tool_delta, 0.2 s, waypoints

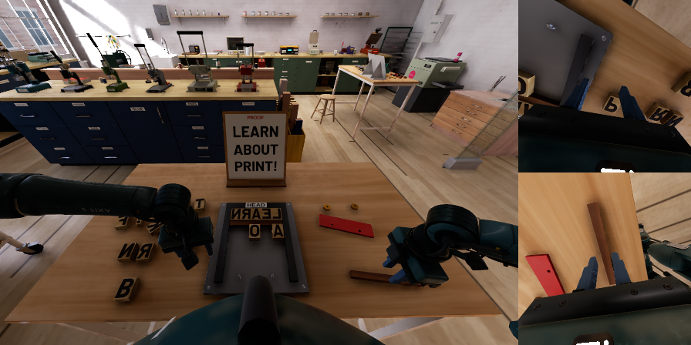R 342 481 175, 0 100 0, -12 0 -99, 27. L -167 469 218, 0 100 0, -97 0 -24, 55. Base. Head 0 40. Camera 534, 0 64 76, 100 0 0

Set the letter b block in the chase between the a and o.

R500500500 L520648503500501372500 B500500500 E498500
